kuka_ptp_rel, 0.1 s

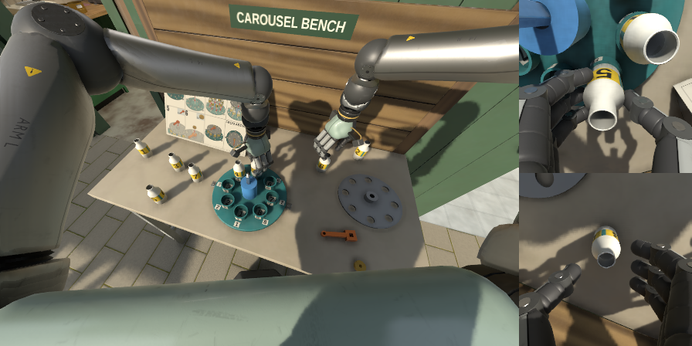R joints 121 41 -130 98 -68 20 36, 555 -291 116, 0 1 -100, -29 96 1, 54, tips 0 -36 145, 23 35 146, 0 35 146, -23 34 146. L joints 110 3 -117 87 -64 22 27, 531 -19 83, -1 -1 -100, 84 54 -2, 36, tips 0 26 145, 23 -22 146, 0 -28 147, -23 -20 146. Torso joints 720. Base. Camera 129 -6 586, 58 -3 -81, -6 -100 0

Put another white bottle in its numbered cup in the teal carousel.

R: GRIP(54.1)
L: PTP_REL {A1 -0.21, A2 -0.02, A3 -0.07, A4 -0.01, A5 0.10, A6 -0.20, A7 0.02}
L: GRIP(20.9)
L: SET_thumb({thumb_x 0.0, thumb_y 1.9, thumb_z 0.2})
L: SET_index({index_x 0.0, index_y -1.1, index_z 0.9})
L: SET_middle({middle_x 0.0, middle_y -2.3, middle_z 0.6})
